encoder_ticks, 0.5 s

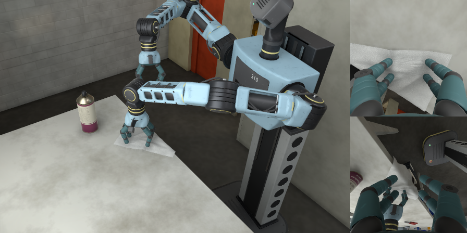R joints -22 113 35 120 -58 77 54, 402 -253 143, 7 25 -97, -97 26 0, 43, tips 19 -30 131, 19 29 131, -19 29 131, -19 -29 131. L joints 106 -17 -126 47 -50 74 19, 518 -92 15, 0 0 -100, 83 -56 0, 64, tips 18 40 131, 19 -40 131, -19 -40 131, -19 40 131. Torso joints 659. Camera 791 781 847, -34 -70 -62, -91 42 3
1799,3332,2446,3408,1392,2922,2667,43,19,-30,131,19,29,131,-19,29,131,-19,-29,131,3255,1854,620,2582,1478,2889,2263,64,18,40,131,19,-40,131,-19,-40,131,-19,40,131,659

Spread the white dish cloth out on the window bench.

1797,3335,2446,3406,1393,2921,2667,44,19,-30,131,19,30,131,-19,30,131,-19,-30,131,3230,1858,612,2523,1478,2906,2244,64,18,40,131,19,-40,131,-19,-41,131,-19,41,132,659
